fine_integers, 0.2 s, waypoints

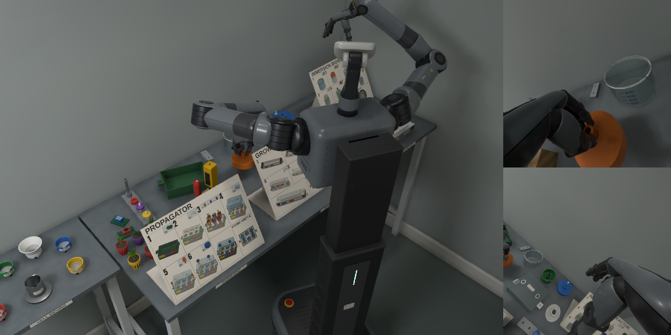R 552 -210 570, 0 0 -100, 87 50 0, 96, tips 17 -13 122, 29 106 123, 6 107 125, -18 107 121. L 496 232 118, 2 0 -100, -59 -81 -1, 13, tips 17 -31 123, 25 -60 125, 6 -60 124, -13 -42 57. Base. Camera -1060 674 1366, 74 -23 -64, -31 -95 -1
55192,-20971,56957,15693,27169,21,9600,1683,-1271,12193,2906,10597,12349,560,10700,12461,-1797,10679,12108,49571,23170,11824,-29783,9784,-233,1295,1716,-3052,12346,2467,-6017,12534,560,-5977,12404,-1347,-4193,5683,0,0,0

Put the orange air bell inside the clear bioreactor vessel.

55143,-20972,56981,15690,27162,23,9600,1682,-1267,12195,2905,10594,12350,560,10697,12462,-1797,10676,12109,50122,23152,15399,-28937,11966,-229,0,1969,-5010,11735,2367,-4862,12128,560,-5271,12098,-1324,-4126,5725,0,0,2
